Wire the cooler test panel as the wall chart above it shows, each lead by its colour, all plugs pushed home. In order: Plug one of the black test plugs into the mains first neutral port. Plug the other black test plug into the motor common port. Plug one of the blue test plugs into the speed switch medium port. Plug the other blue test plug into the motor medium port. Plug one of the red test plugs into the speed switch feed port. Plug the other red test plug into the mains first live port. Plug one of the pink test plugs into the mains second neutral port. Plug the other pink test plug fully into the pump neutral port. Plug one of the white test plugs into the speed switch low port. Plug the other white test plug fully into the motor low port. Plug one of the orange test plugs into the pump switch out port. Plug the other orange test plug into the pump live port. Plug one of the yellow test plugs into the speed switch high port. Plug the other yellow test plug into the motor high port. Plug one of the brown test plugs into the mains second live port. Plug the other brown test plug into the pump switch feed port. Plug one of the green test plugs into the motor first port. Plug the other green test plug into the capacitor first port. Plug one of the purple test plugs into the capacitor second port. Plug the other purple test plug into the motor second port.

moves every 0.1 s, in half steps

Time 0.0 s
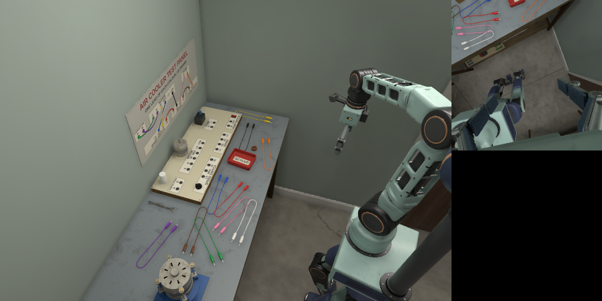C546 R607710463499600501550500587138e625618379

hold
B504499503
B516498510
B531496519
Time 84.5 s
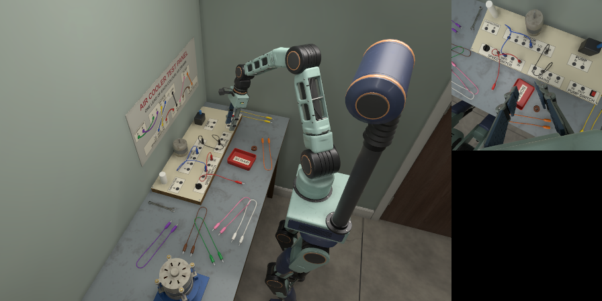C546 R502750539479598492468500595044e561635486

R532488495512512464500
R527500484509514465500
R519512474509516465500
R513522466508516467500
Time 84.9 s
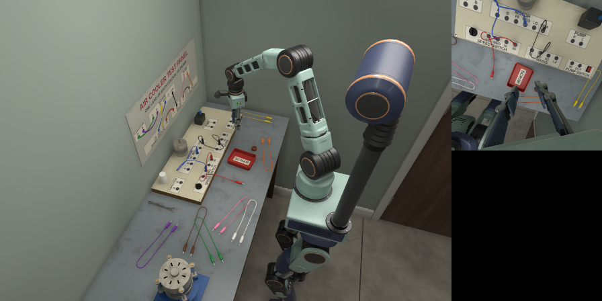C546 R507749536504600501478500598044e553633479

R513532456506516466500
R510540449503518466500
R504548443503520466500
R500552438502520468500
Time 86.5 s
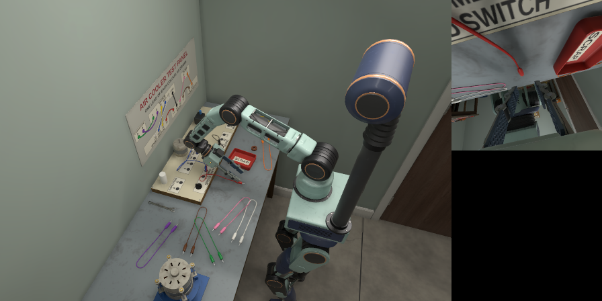C546 R508794493575561475532500595044e505685479

hold
hold
hold
R494512498499500502478
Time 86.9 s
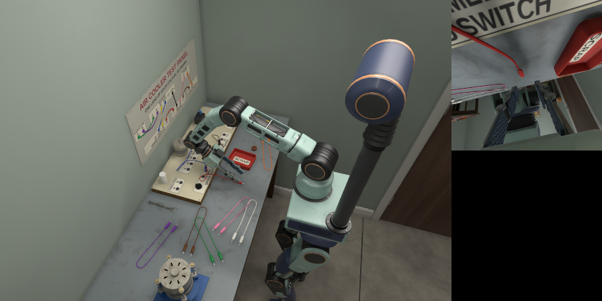C546 R508794493575561475532500595044e504685480

R491526496501500503500
R491532496
R492530497
R496526499500498500500
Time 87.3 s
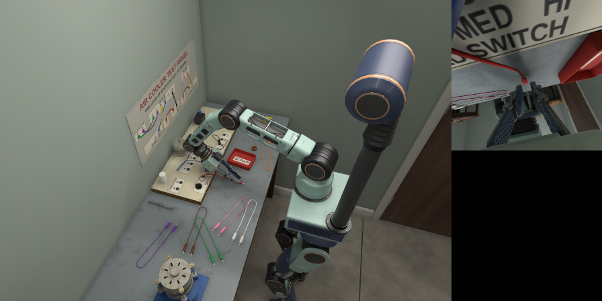C546 R506800492575562475532500595022e503691480

R500522500
R500512500
hold
hold
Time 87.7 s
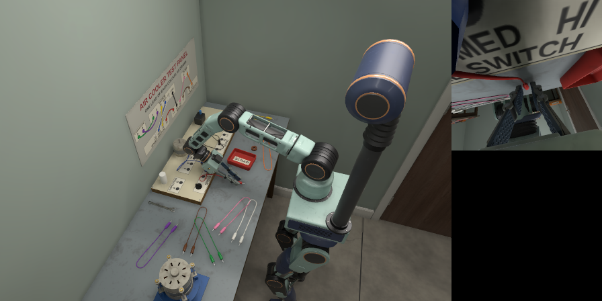C546 R506803492575562475531500595022e503693480

R500502500499500502478
hold
hold
R499502497500500500500
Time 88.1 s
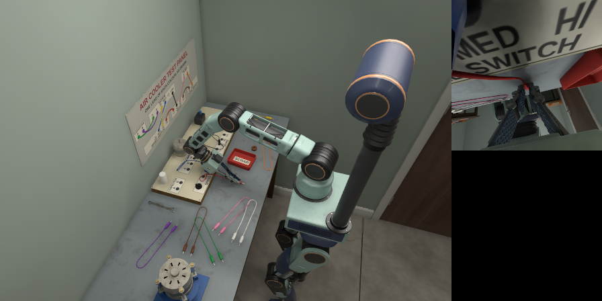C546 R506803493574562475531501595011e503693480

hold
hold
R500500500
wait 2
R500476500
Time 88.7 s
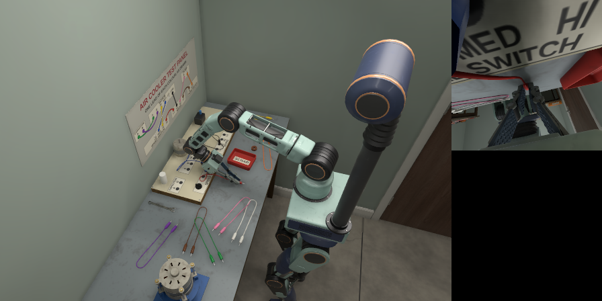C546 R506803492575562475531501595011e503693480

R499452502502502501500
R493430507503504507500
R488420514504506515500
R482430519507508522500
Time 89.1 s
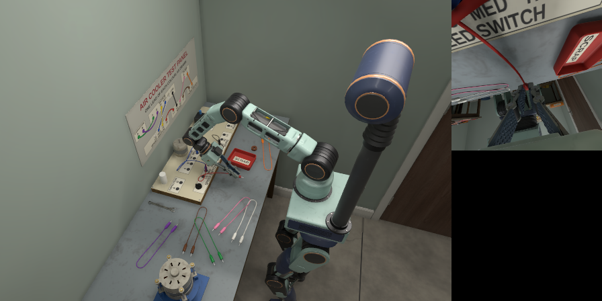C546 R505790494570567475533500594011e507679479

R476450525511512527500
R471464526512514529500
R471468529513512530500
R472470527513512530500
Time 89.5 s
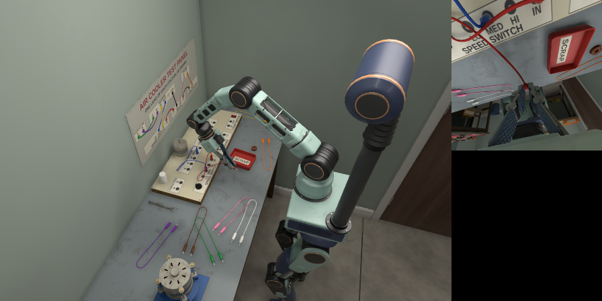C546 R499780499551582476542500591011e515662479

R474472528515512532500
R475474531516514530500
R476476532516512530500
R480480534517512528500
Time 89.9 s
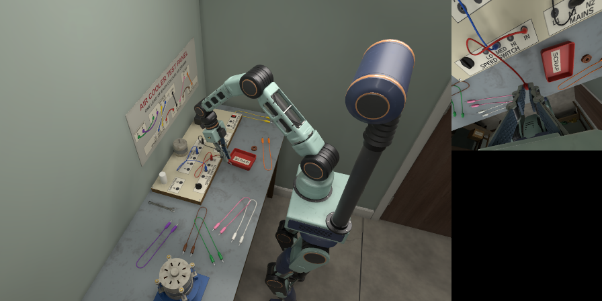C546 R494775506529594483550500587011e525650477

R481482536519512529500
R485486538519510529500
R488488540519510529500
R490490541519510529500
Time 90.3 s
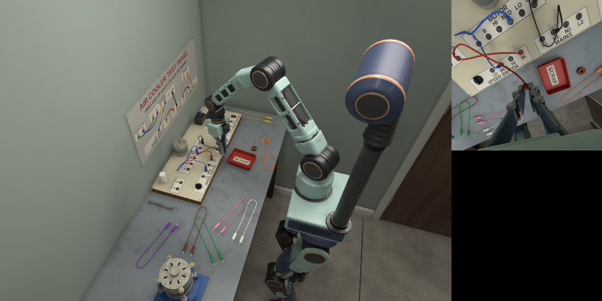C546 R490771514507600495557501582011e533642475

R491492542520510528500
R493496543520510528500
R493498546523510527500
R495498547523510527500
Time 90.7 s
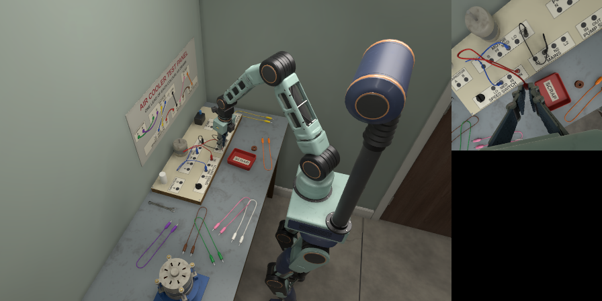C546 R489770524486598511563501578011e540637474

R495498547523510527500
R495498547523508527500
R495500547524508525500
R495512544524510525500
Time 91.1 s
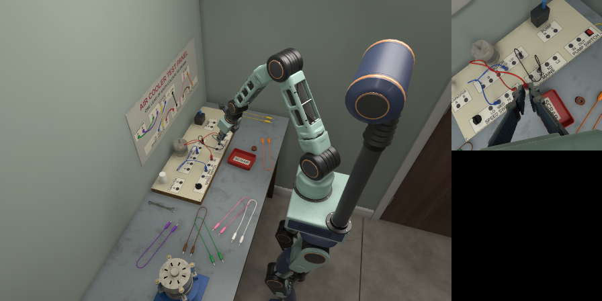C546 R488770534469591529568500573011e546635478

R492530538522510524500
R490554527518506519500
R489568517513504513500
R489564509509504508500
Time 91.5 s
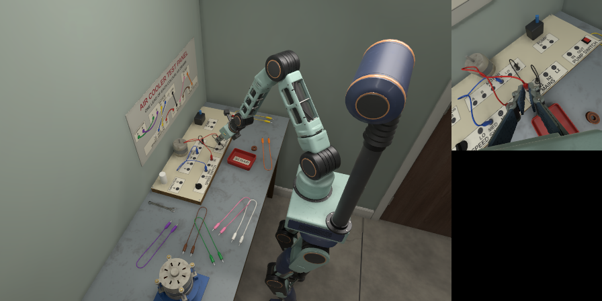C546 R486780541458580542572501570011e545644489

R492546504506502506500
R497524501
hold
R500500500
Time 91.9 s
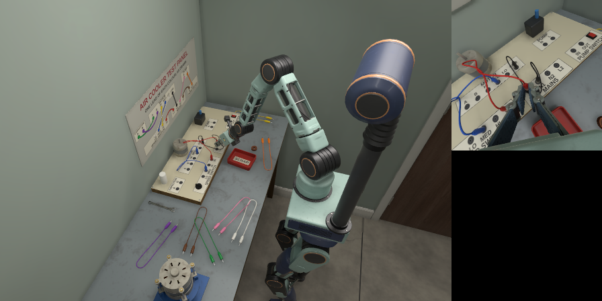C546 R485787541456578545572501569011e542650494

hold
R498502499
R496506492502500497500
R493510486
R493512488502500497500
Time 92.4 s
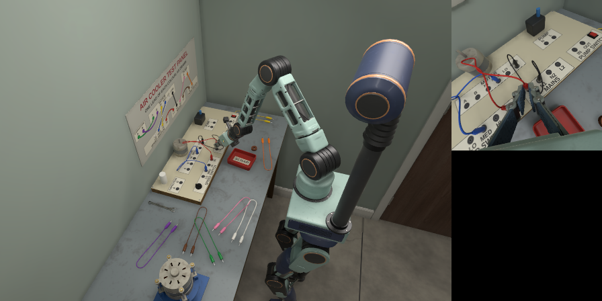C546 R484788540458578545572499569011e540650492

R498510499
R503506507
R505502511
R506500513
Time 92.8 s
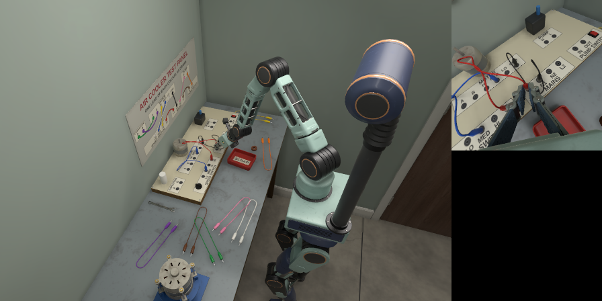C546 R484789540458579546572498569011e539651493

R504500515
R504502515
R506500513
R506500513
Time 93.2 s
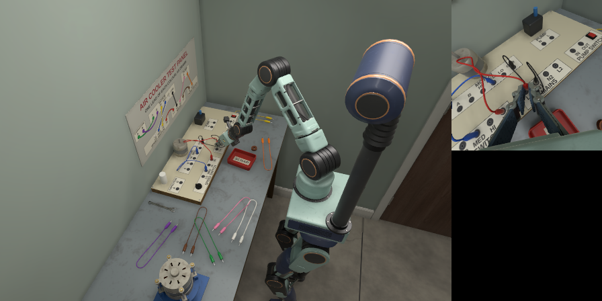C546 R485789543458579545572498569011e540652494

R504498512
R500496500
R496492488
R492490480
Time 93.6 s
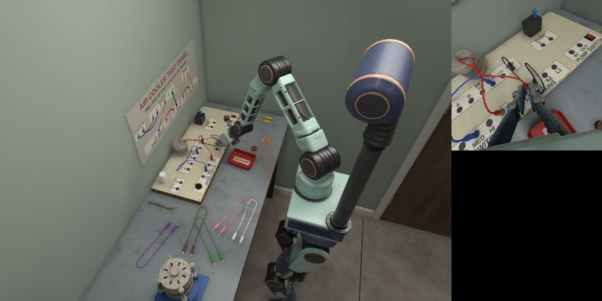C546 R485788544458579545572499569011e541651494

R493492481
R496496488
hold
hold
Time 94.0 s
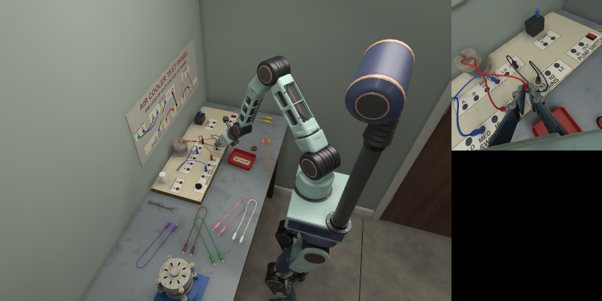C546 R484787541458579546572498569011e539650492

R500504500
R500510500497500501500
R500512500
R502512501
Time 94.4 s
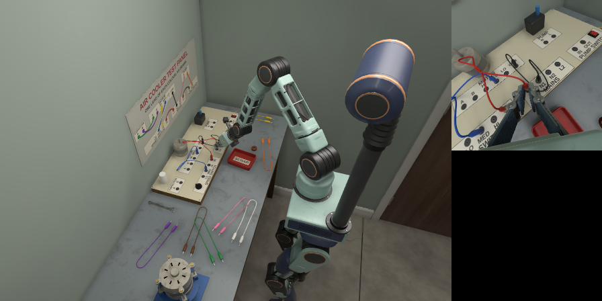C546 R484789541458579545572499569011e540651493

R503512499
R500510500
R500506500
hold
hold
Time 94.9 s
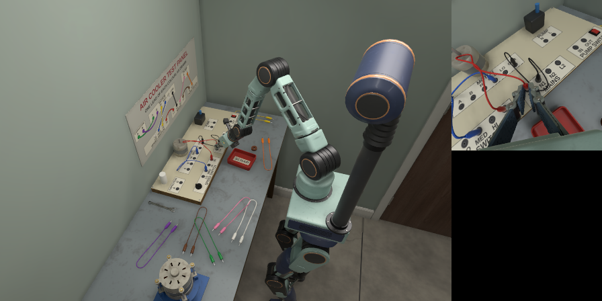C546 R485791541458579545572499569011e539653494

R501510498
R501516498
R501520498
R502520497
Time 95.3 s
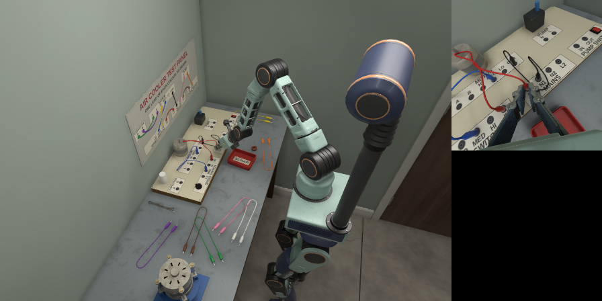C546 R485793541457578545572499569011e538654495

R504522498
R505520496
R505522496
R505526496
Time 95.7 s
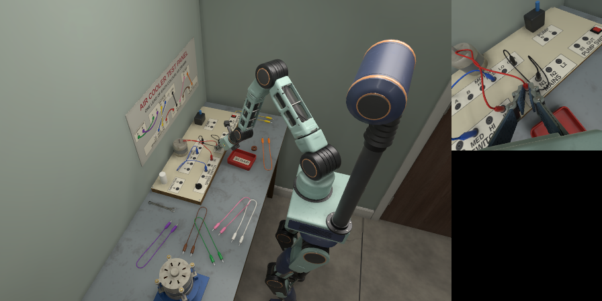C546 R485793541456577546572499569011e538656496

hold
R504526498
hold
R503524499
R504524498
hold
R503514499
R501506498
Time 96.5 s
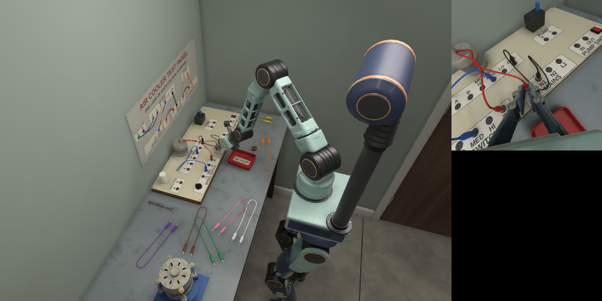C546 R485793541457577546572499569011e538656496

R500500500
R500498500
hold
hold
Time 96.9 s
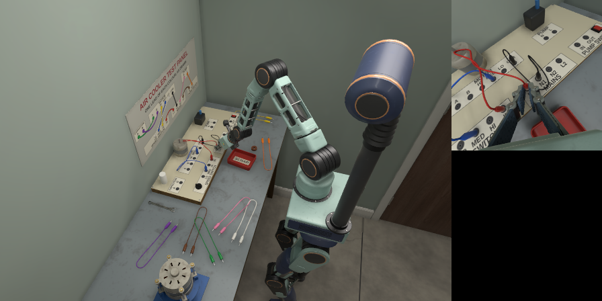C546 R484793541458579545572499569011e538655495

R500498500500500500511
hold
hold
hold
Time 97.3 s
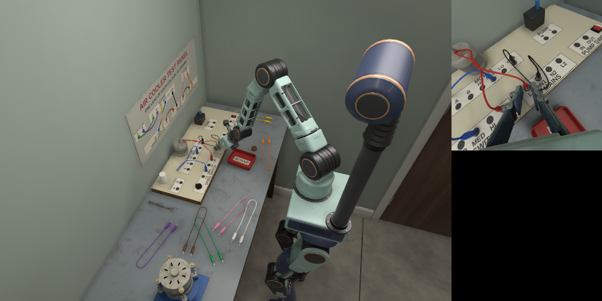C546 R485793541458579545572499569022e538655495

R503486499
R507464493
R513442487
R514428486
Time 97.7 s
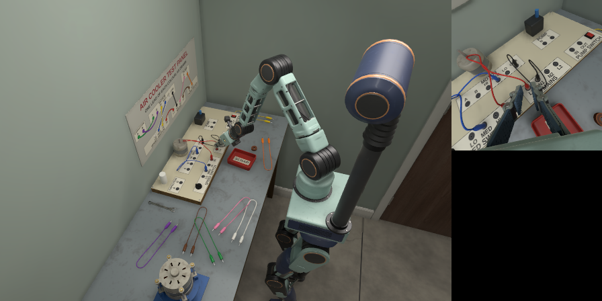C546 R487784539458579545572499569022e541648491

R522430486498506496500
R534438484491512492500
R544454484484518487500
R550474485479524484500
